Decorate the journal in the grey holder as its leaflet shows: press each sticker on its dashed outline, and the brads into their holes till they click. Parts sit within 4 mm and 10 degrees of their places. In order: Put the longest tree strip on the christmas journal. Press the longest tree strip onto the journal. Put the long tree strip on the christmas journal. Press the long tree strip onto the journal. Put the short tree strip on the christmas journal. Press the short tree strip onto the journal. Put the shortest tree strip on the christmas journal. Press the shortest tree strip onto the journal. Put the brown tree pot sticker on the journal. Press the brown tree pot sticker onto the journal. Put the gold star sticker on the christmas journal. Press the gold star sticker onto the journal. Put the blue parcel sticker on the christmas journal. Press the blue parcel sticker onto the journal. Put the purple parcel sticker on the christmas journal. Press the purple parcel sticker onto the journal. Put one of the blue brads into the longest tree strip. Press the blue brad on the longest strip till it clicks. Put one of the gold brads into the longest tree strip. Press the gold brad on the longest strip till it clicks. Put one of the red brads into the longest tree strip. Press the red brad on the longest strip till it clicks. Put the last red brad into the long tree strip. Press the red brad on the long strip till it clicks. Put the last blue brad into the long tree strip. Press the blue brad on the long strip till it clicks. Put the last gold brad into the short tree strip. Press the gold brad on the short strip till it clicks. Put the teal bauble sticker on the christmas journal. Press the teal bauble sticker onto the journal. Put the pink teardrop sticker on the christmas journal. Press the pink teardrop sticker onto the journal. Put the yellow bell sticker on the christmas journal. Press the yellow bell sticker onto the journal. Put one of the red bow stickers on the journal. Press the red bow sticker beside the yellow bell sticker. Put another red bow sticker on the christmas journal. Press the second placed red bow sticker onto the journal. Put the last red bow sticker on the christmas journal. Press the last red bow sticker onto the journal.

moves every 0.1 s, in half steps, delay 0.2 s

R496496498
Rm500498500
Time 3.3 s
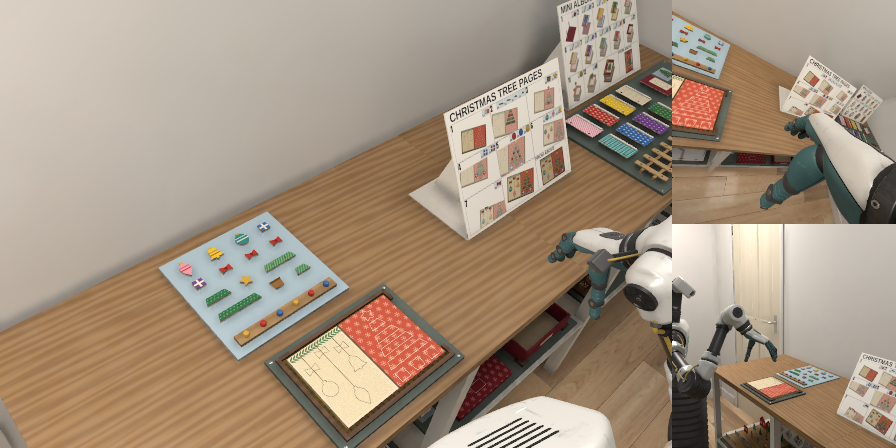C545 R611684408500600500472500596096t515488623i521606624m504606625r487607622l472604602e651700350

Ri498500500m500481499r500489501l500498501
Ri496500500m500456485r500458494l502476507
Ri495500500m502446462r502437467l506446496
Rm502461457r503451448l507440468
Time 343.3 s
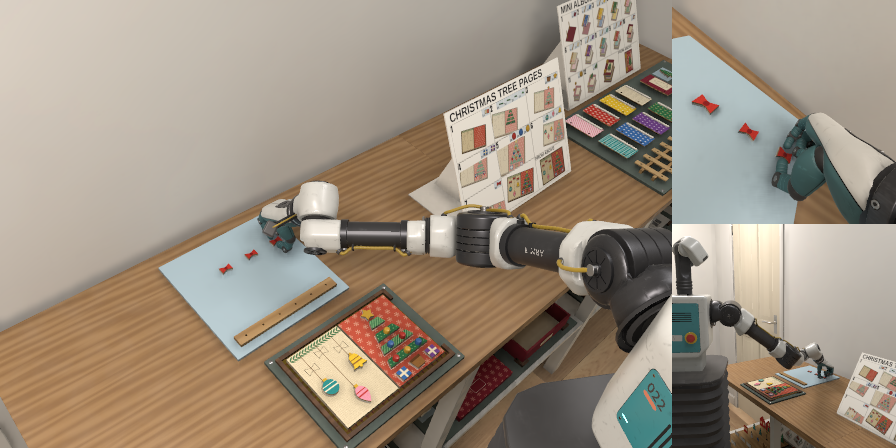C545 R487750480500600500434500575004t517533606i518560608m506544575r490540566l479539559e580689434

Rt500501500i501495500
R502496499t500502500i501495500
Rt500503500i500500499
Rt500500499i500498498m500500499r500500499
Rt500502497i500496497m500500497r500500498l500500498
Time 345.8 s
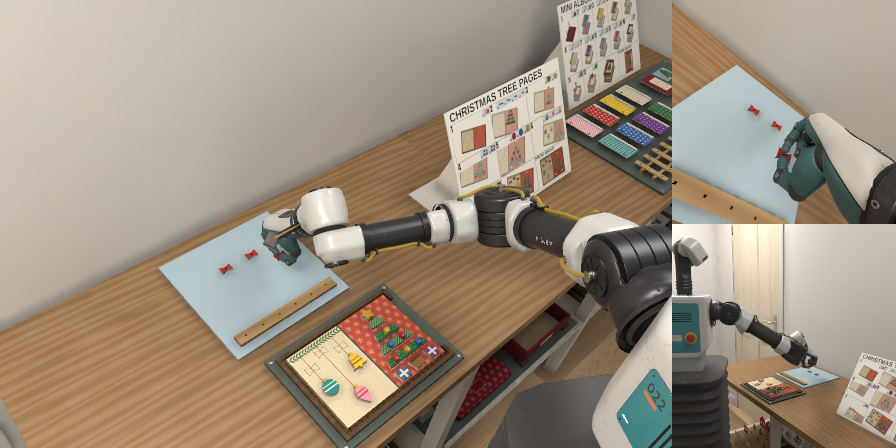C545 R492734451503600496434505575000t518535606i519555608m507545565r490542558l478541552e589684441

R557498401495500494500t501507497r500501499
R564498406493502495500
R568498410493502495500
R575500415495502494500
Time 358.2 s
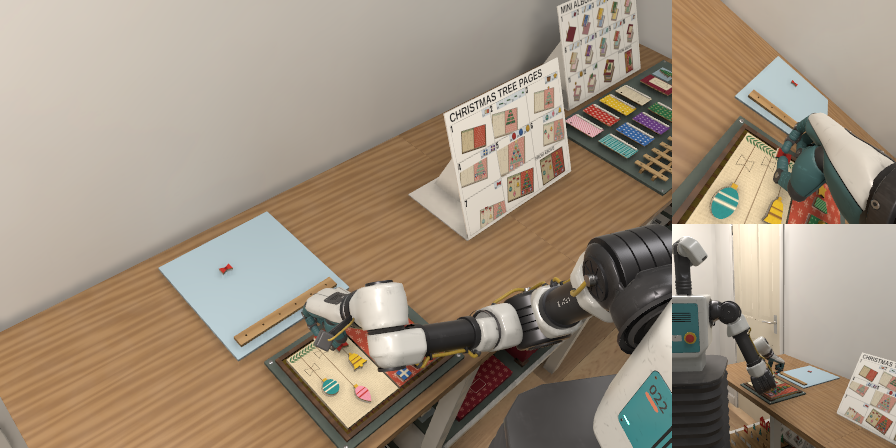C545 R513739411500600500434500575001t518534606i519555609m507545563r490543556l478541551e605712409

R499510498
hold
R500498497
hold
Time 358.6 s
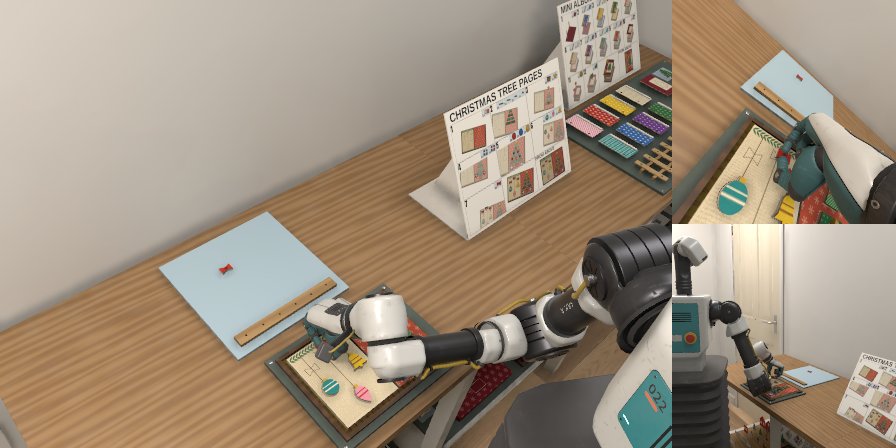C545 R513744411500600500434500575001t518534606i519555609m507545563r490543556l478541551e607714405

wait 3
R499498498
hold
R499498498
R499498498
Rt500506497i502493495
hold
R500502497500502500500
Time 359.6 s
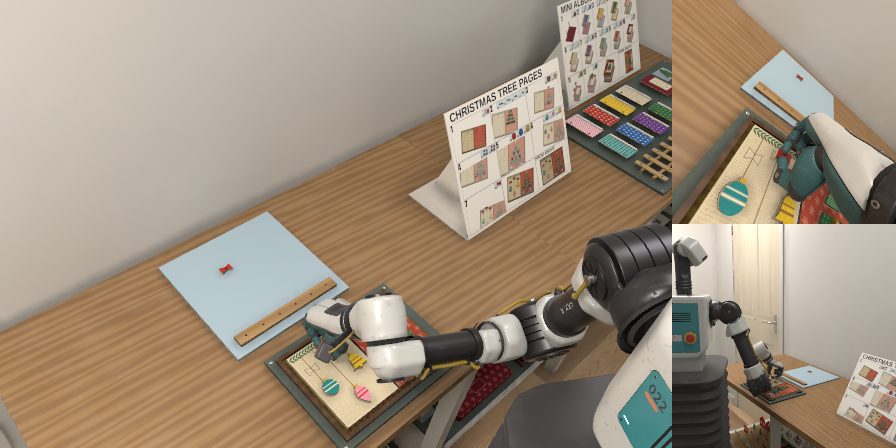C545 R513744411500600500434500575001t518534606i519555609m507545563r490543556l478541551e607714405

R500510497t500504498i500495497
R500514497500502500500t500503499i500497498m500499501r500500501
R499512498m500499502r500499502l500500501
R499508498t500501499i500498499m500500501r500500501
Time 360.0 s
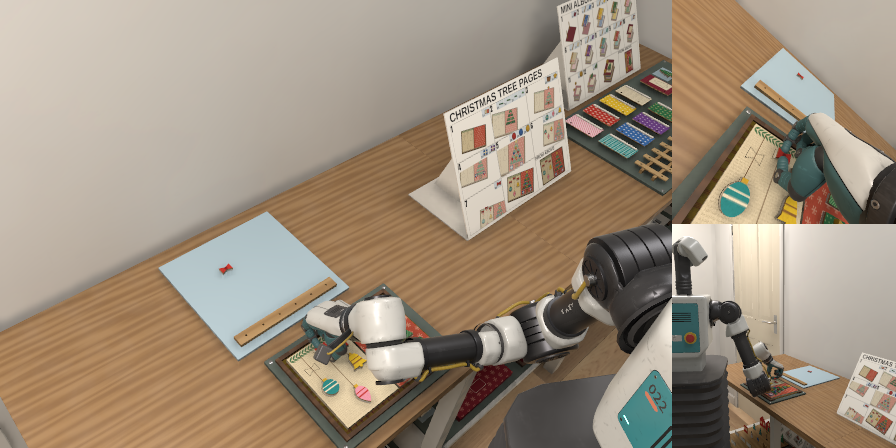C545 R513746410500600500434500575001t517534607i519555608m507545563r490543556l478541551e607714404

Rt500500499i501500500m500501499r500500499l500500499
Rt500498500i500502500l500500499
Rt500495501i500504500
Rt500495502i499505500
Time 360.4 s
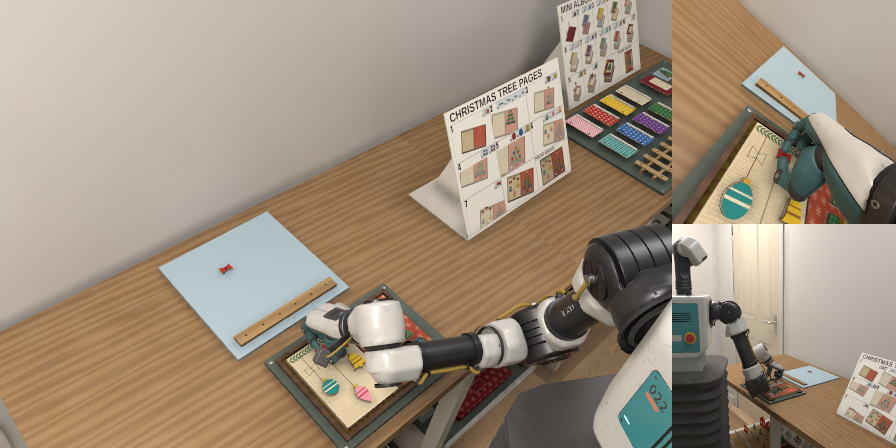C545 R513747411500600500435500576002t517534606i520555608m507545563r490543556l478541551e607715403

Rt500498500
Rt500501499
hold
R500492497t500501500
R500484500
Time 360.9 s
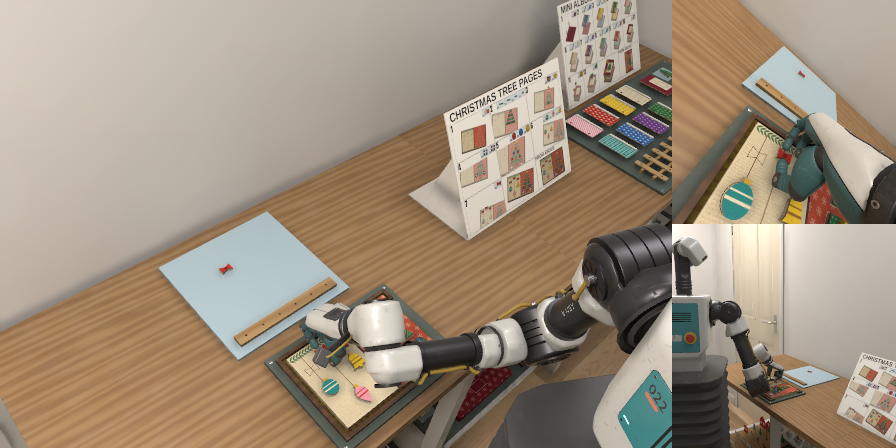C545 R513747411500600500435500576007t517531606i519560608m507545563r490543556l478541551e607715403

R497480505i500502500m500499503r500499502l501499502
R489486515m500498507r500499504l501499503
R487496516t500501500i499501500m500498507r500497505l501498504
R491508508m500499507r500499506l500499505
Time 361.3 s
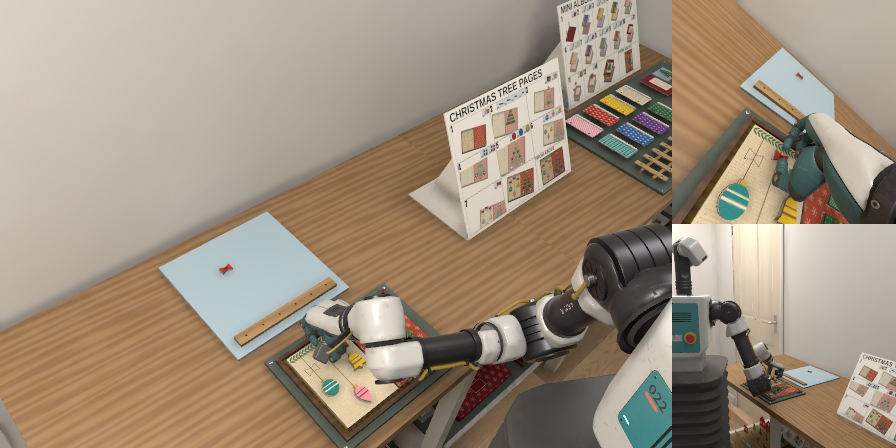C545 R512745412500600500435500576007t517531607i519562608m507544566r490542558l478540553e606713406

R499512498
R502506496m500501503r500501503l500500504
Rr500500502l501500502
Rt501499501
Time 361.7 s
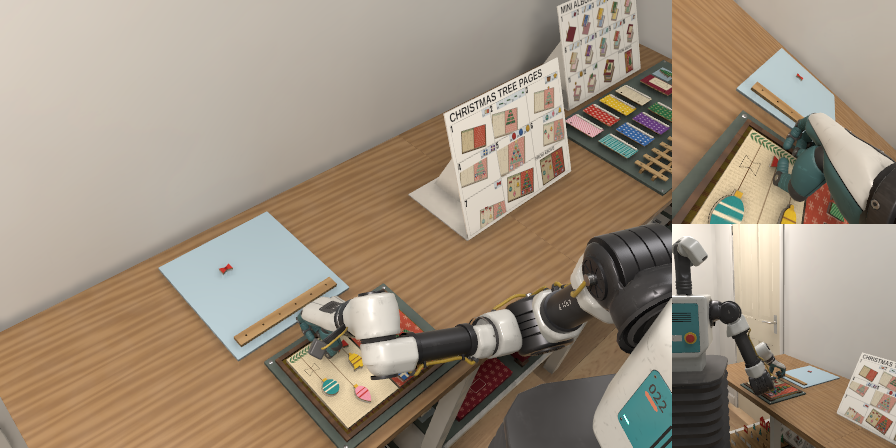C545 R511746413500600500435500576005t517533606i518562608m507543573r490541564l478539558e605713407

hold
Rt501498502
R500494497
R499480498t501495502i500502500
R496458501t501495502
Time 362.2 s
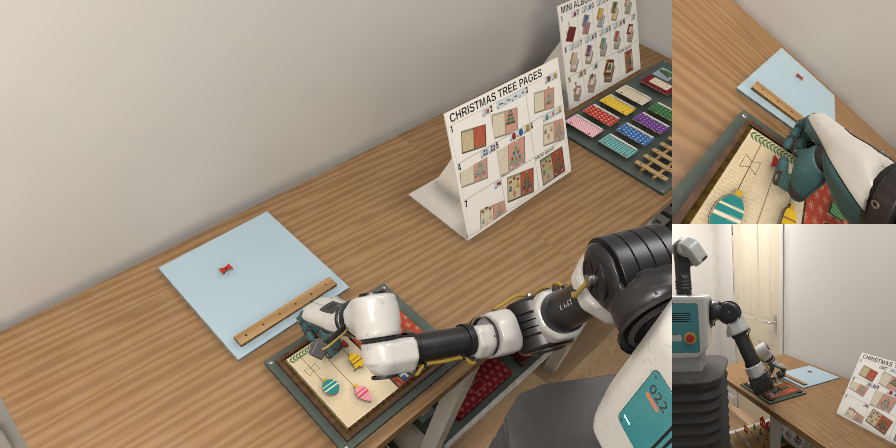C545 R511746413500600500435500576005t517533606i518562608m507544574r490540565l479539559e606713407

R491440508t500498500r500500501
R466444534t500501499
R440462562
R420480582
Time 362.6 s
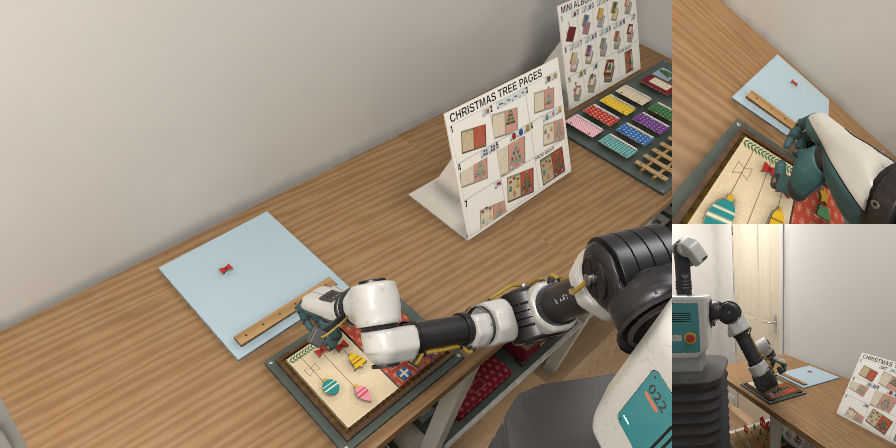C545 R508737416500600500435500576010t518529607i518564608m507544574r490540566l479539559e601709414

R414490587
R414494587501500502500
R417496584
R417496584501498502500
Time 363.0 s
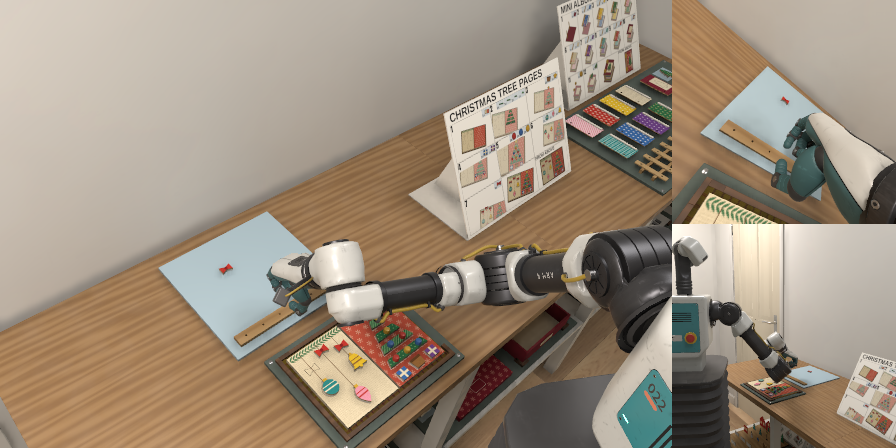C545 R494735431501600499435501576009t518530606i518564608m507544574r490540566l479539559e591702424

R417496584
R415498586
R420502582
R438518563
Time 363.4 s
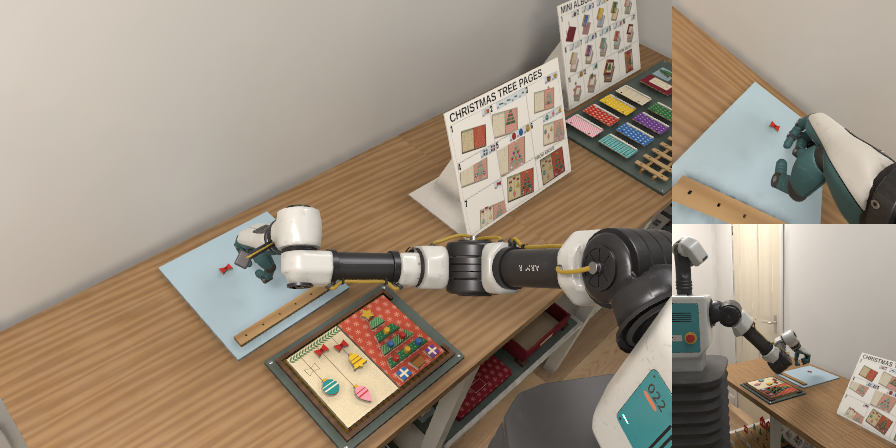C545 R475734451501600499434501575009t518530606i518564608m507544574r490540566l479539559e571696422

R459534541
R480540517
R495528504
R502516496
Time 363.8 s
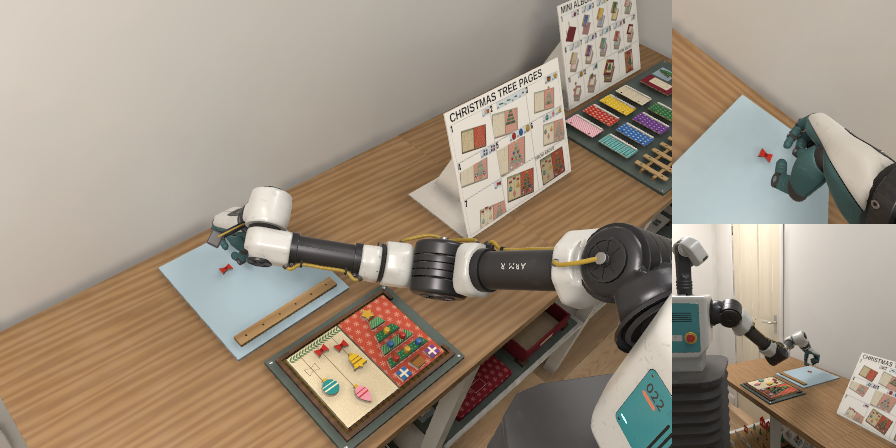C545 R465740461501600499434501575009t518530606i518564608m507544574r490540566l479539559e558692416

hold
hold
hold
hold
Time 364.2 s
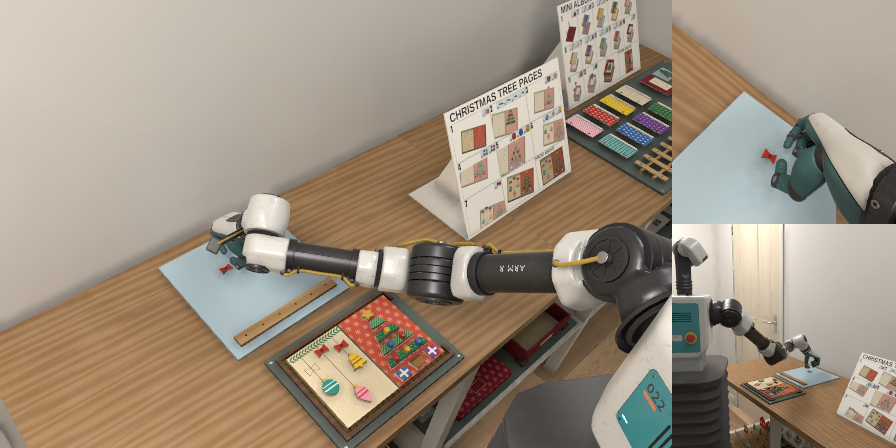C545 R465743461500600500434500575009t518530606i518564608m507544574r490540566l479539559e558693415

hold
hold
R506494498
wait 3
R496508493
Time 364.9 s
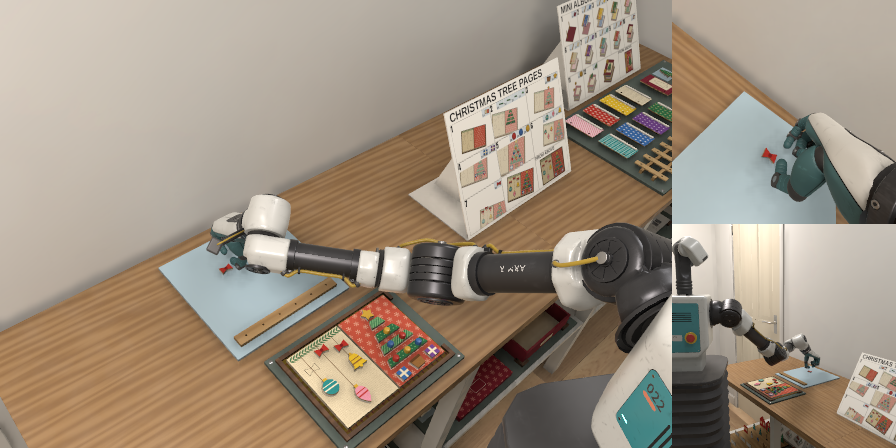C545 R465742461500600500434500575009t518530606i518564608m507544574r490540566l479539559e558693415

R492520488500498500500
R492526488
R496522493
R500518497
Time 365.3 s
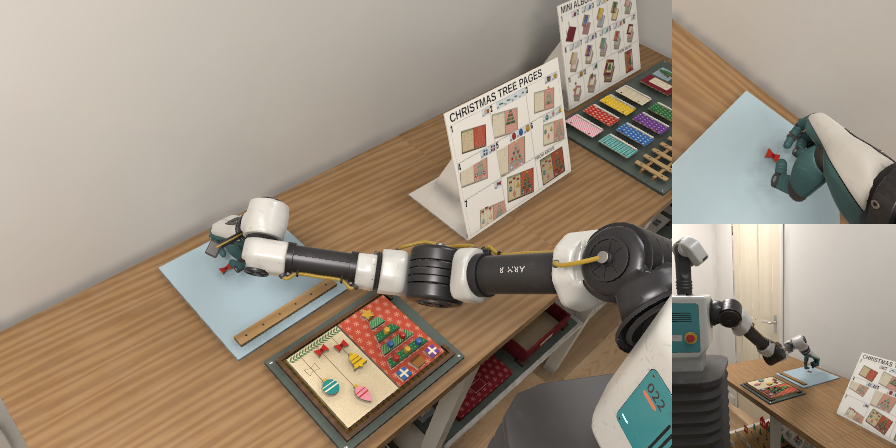C545 R464745460500600500434500575009t518530606i518564608m507544574r490540566l479539559e557693414

R503514497
R503508497
hold
hold
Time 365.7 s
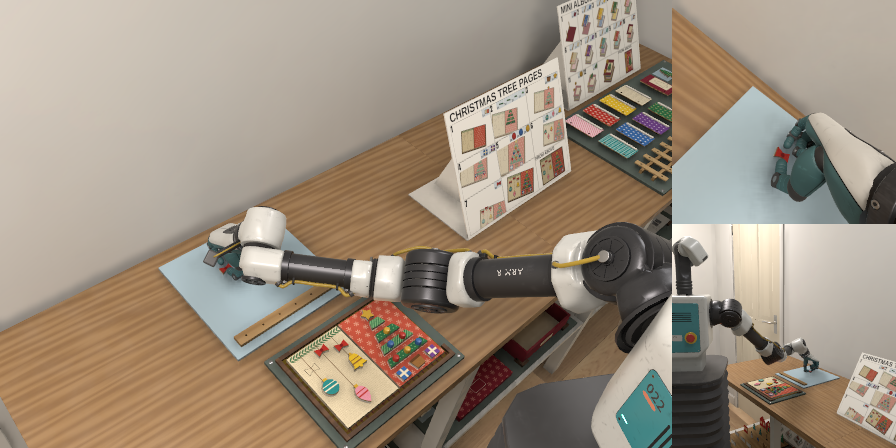C545 R463750459500600500433500574009t518530606i518564608m507544574r490540566l479539559e555694411

Rt499505500i500495500
hold
Ri501495500
Rt500502500i501495500
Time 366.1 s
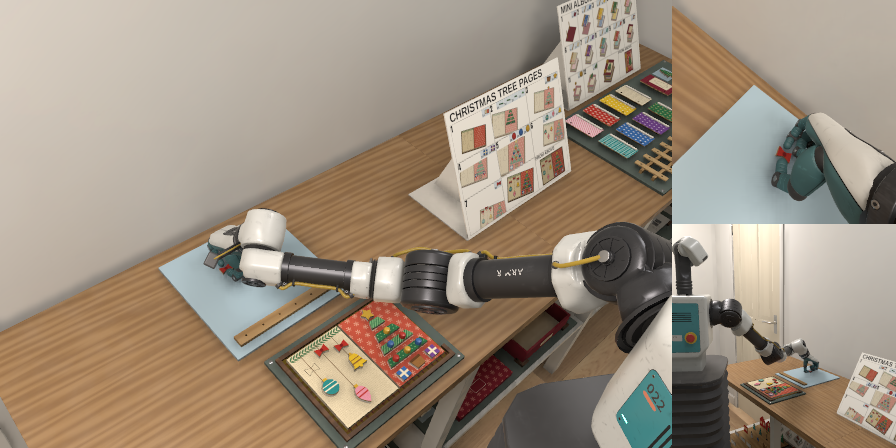C545 R463750459500600500433500574004t517533606i518560608m507544574r490540566l479539559e555694411

Ri500495500
Rt500496500i500495500
Rt500499499i500498499
Rt501502498i501497497m500500499r500500498l500500499
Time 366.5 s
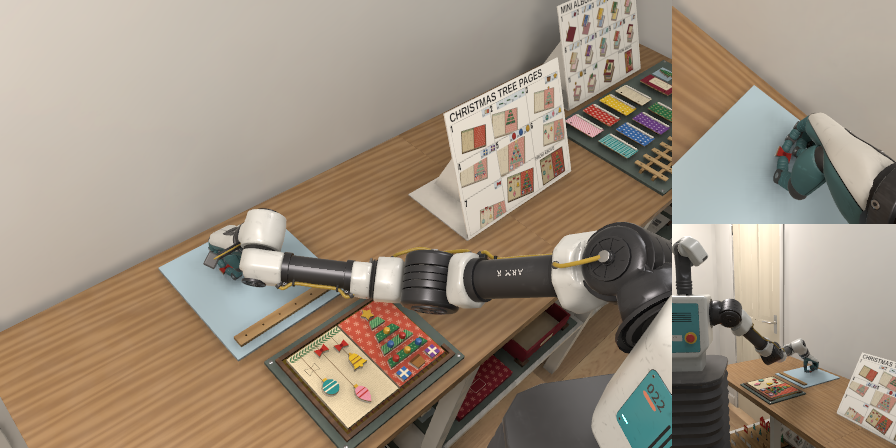C545 R463750459500600500433500574001t517534607i518556609m507544574r490540566l479539559e555694411

Rt501507497i501495496m500500497r500500497l500500497
Ri501494497
Rm500500497r500500497l501500497
Rt500505498i501494497m500500497r500500497
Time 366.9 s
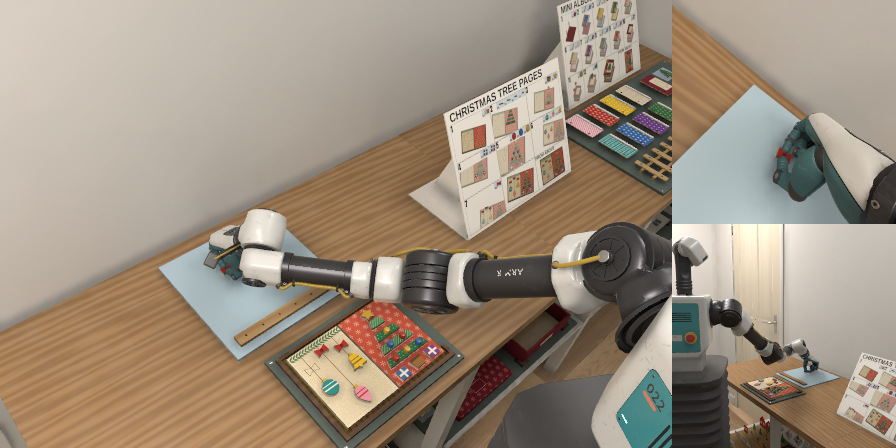C545 R464750459500600500433500574001t518534606i519555608m507544572r490540564l479539557e555694411

Rt500503499i501496498m500500497r500500497l501501498
Rt500502499i501497498m500500497r500500497l500501498
Rm500500497r499501498
Rm500500499
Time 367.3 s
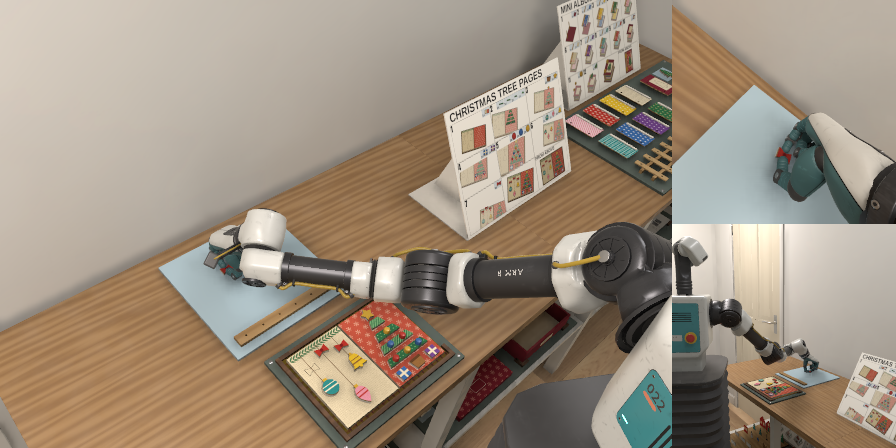C545 R464750459500600500433500574000t518534606i519555608m507544568r491540560l479540554e555694411

R502490499
R502482499
R503462497r500501500
R505442496
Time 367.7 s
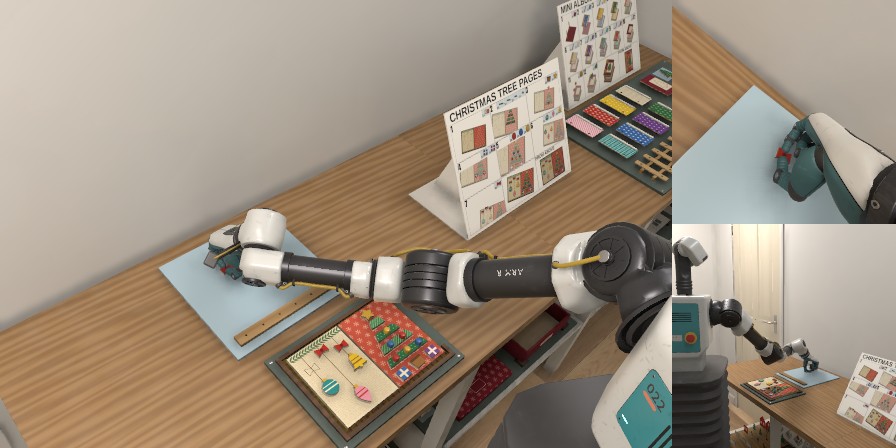C545 R463750459500600500433500574000t518534606i519555608m507544566r490541559l479540553e555694411

R514430483
R534432460t500503498i500496498m500500499r500501499
R555450432499500498500t500504498i500495498l500501499
R567472416m500500498r500501498
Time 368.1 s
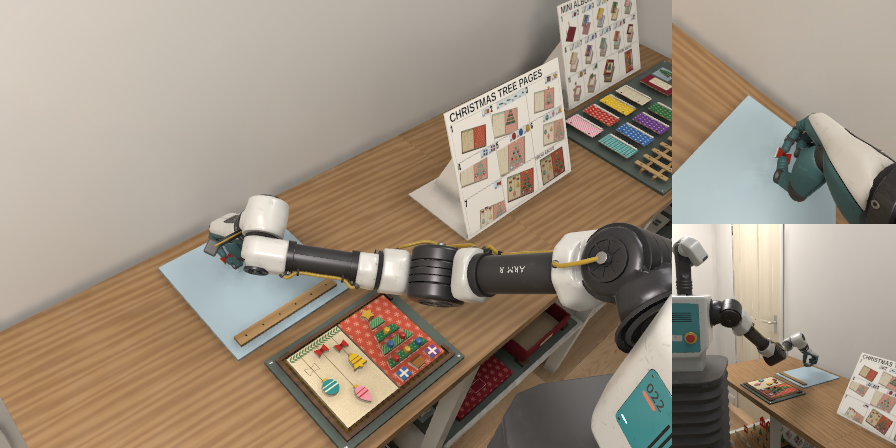C545 R466738456500600500433500575000t518534606i519555608m507544566r490542559l479540553e561695416

R574490405497502497500t500505498i501494497m500501498l500501499
R577498402t500506497i501493496r500501498l500500499
R577498402496502498500m500501498l500500499
R577498402495500497500
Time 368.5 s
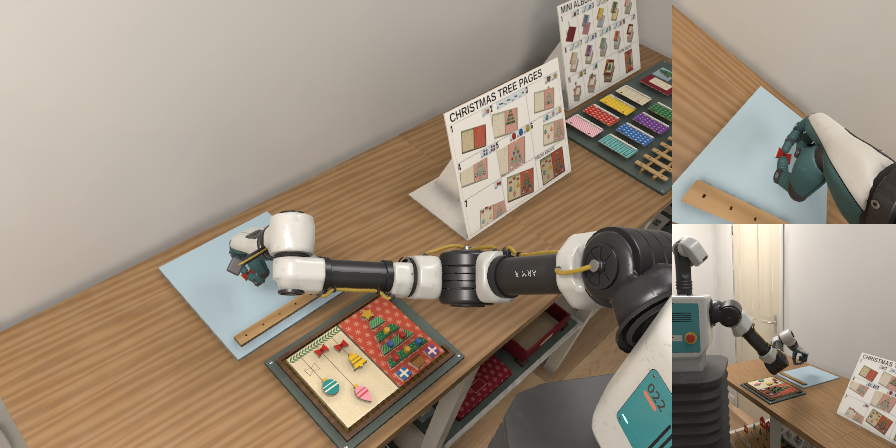C545 R480734438501600500434500575001t517534606i519555608m507545564r490543557l478541552e576701419

R576498401
R576500401497500497500
R576500401497502497500
R574502402
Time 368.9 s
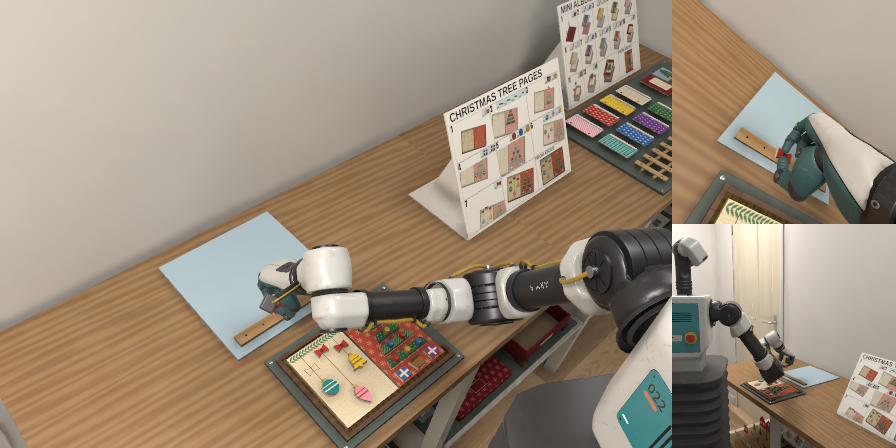C545 R493734422501600498434502575001t517534606i519555608m507545563r490543556l478541551e585706415

R566512414497500497500
R547534438
R525546465
R510540484
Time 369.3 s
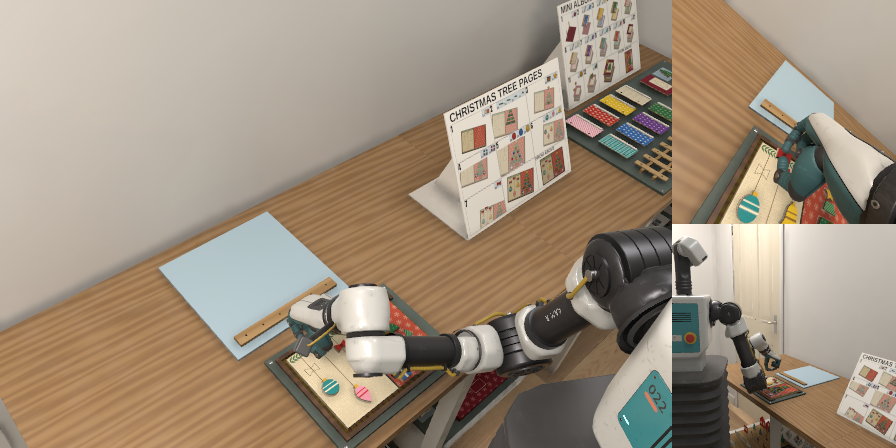C545 R508737403502600497434504575001t517534606i519555608m507545563r490543556l478541551e597717395

R503524495
R500510497
R500504497
hold
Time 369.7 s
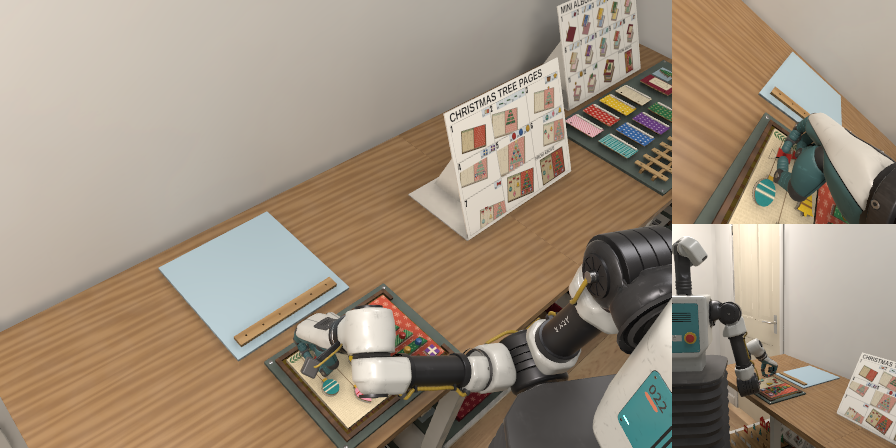C545 R509743401503600496434505575001t517534606i519555608m507545563r490543556l478541551e600718391

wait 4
R499498498
hold
R499498498
hold
hold
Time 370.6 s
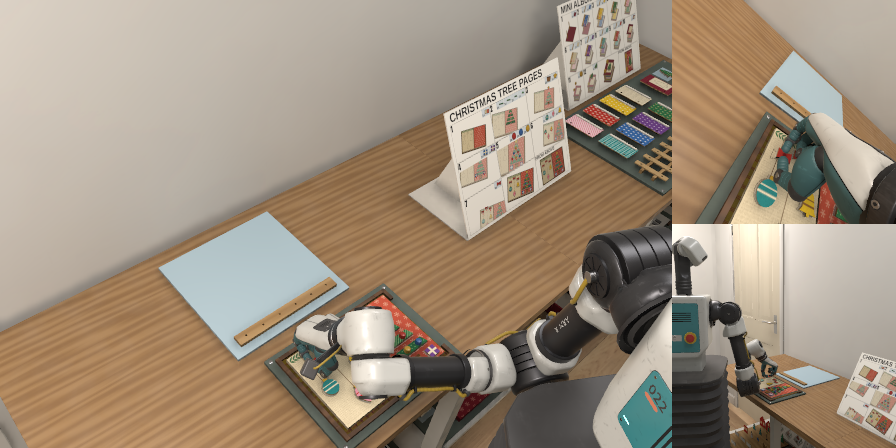C545 R509744401503600496434505575001t517534606i519555608m507545563r490543556l478541551e601718391

R499504498500504500500
R499512498
R500514497500504500500
R500510497t500505498i501495497
R502506499t500502499i500498499
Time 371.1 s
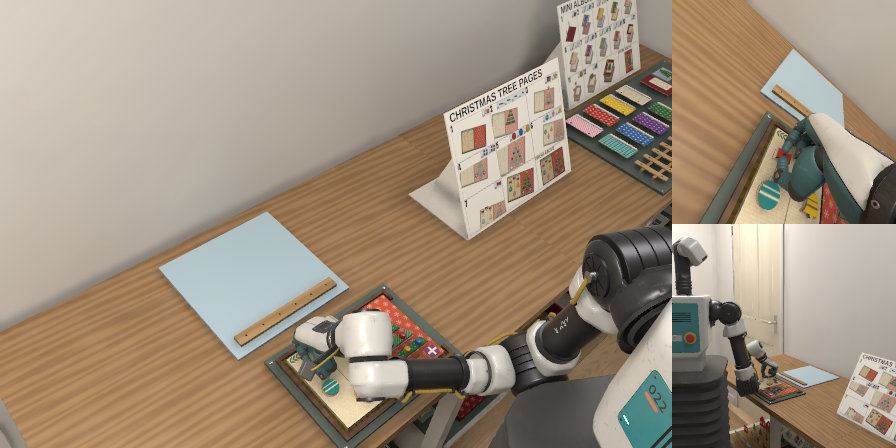C545 R509746401503600496436505576001t517534606i519555608m507545563r490543556l478541551e600718390

Rt500499500i500501500
Rt500496500i500503500
Rt500495500i499505500
hold
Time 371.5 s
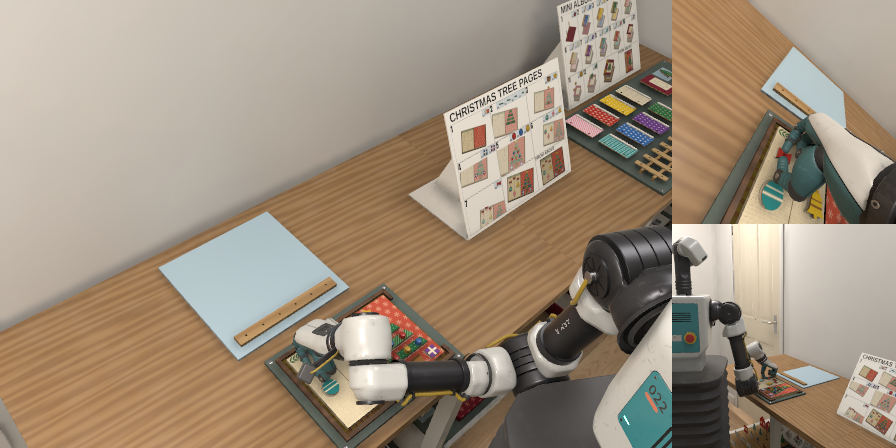C545 R509747401503600496436505577002t517534606i519556608m507545563r490543556l478541551e601719390

Rt500499500
R500498497i500502500
R500496497
R499490498
R498482501
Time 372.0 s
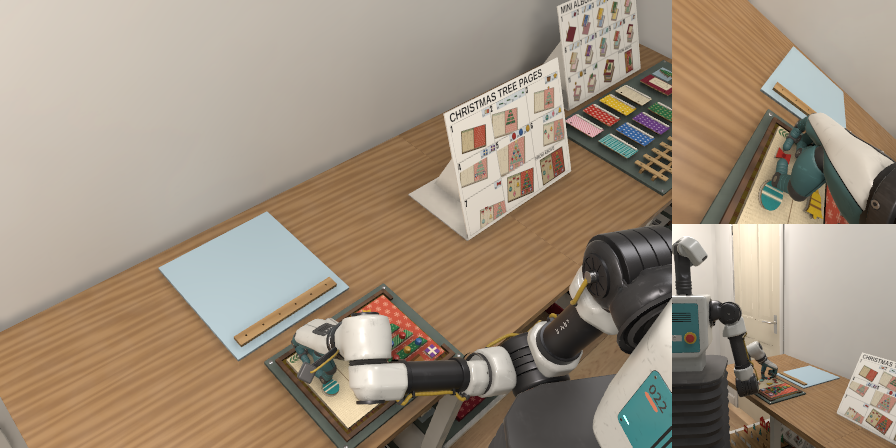C545 R509747401503600496436505577007t517531606i518560608m507545563r490543556l478541551e601718390

R492484509t500501500i500501500m500499505r500500503l500499503
R489490515m500499506r500498506
R491504511m499500506r500499503
R497512505m499500506r500497504l501498503
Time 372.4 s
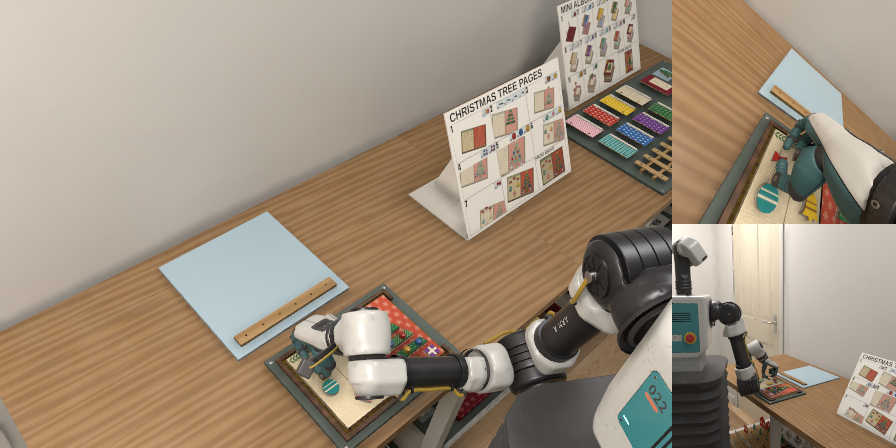C545 R508745402503600496436505577007t517531606i518562608m507545565r490543558l478541553e600718391

Rm500499505r500498504l501498503
R502504499m500500502r500499504l501499503
Rm500500502
Rt500500502m500500501l500500502
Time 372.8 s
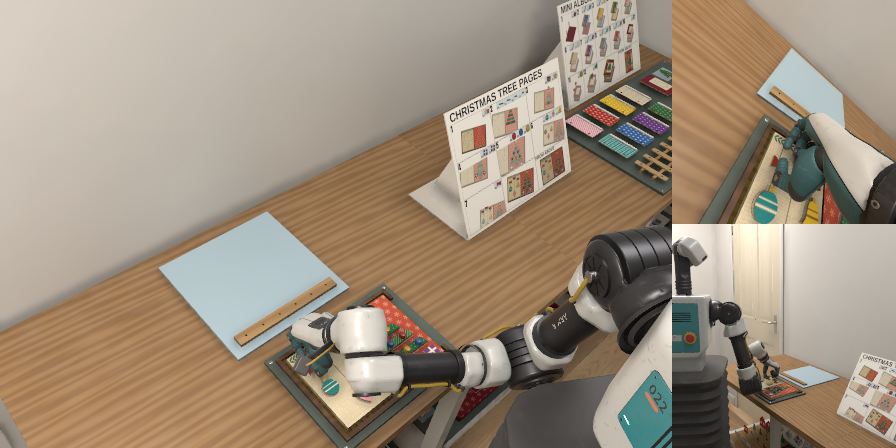C545 R507746404503600496436505577006t517532605i518562608m506544573r490540564l479539557e599718393

Rr500500501
R500498497
R500490497
R500474497t499487503i498512499
R502452499t498484502i498515500
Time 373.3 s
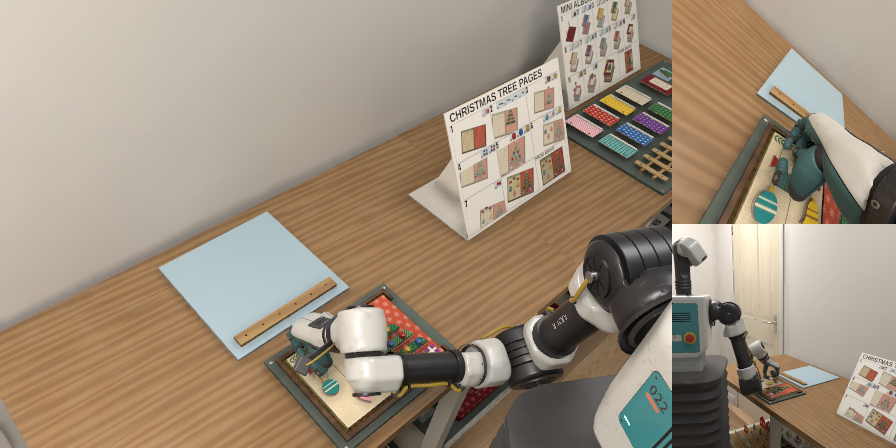C545 R507746404503600496436505577006t517532606i518562608m506544574r490540566l478538559e599718394

R500428497t498488500m500500501
R499406498
R494394502t500499498
R490392506
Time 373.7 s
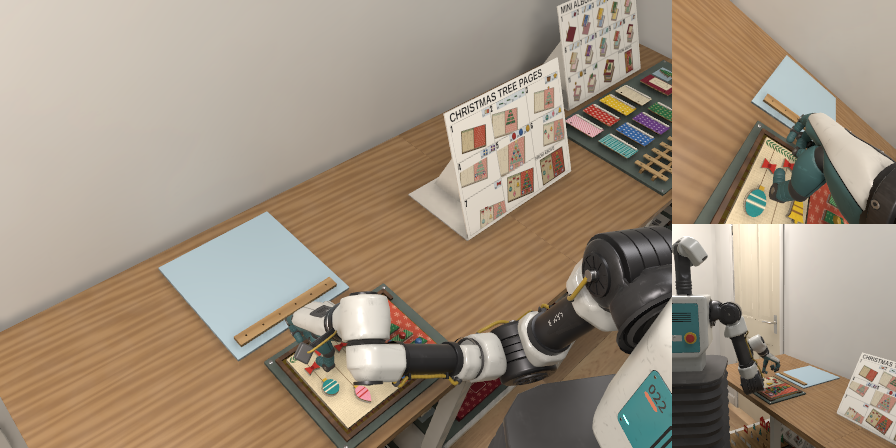C545 R507733404503600496436505577028t515517608i516577608m506544574r490540566l479538559e594717396

R474408519
R453434540502498499500
R443460559503498500500
R449480573503498503500
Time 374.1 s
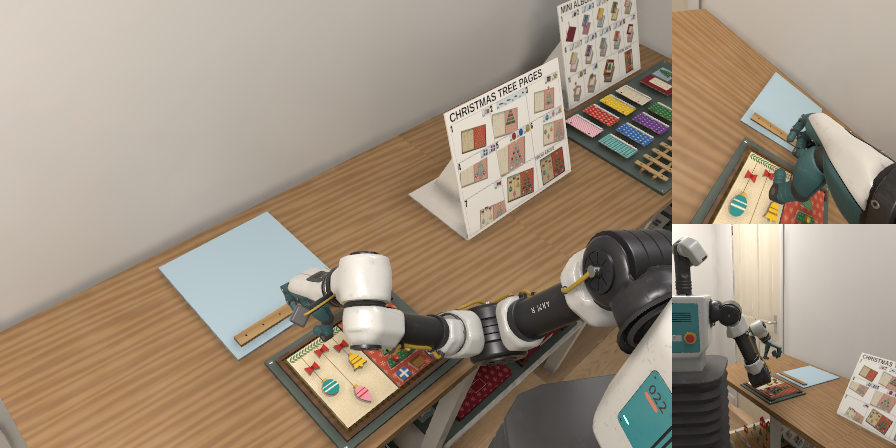C545 R503716407503600496436505577028t516517606i516577608m506544574r490540566l479538559e584713401

R487492556504498505500
R545496519504498505500
R582496485504498505500
R586496471
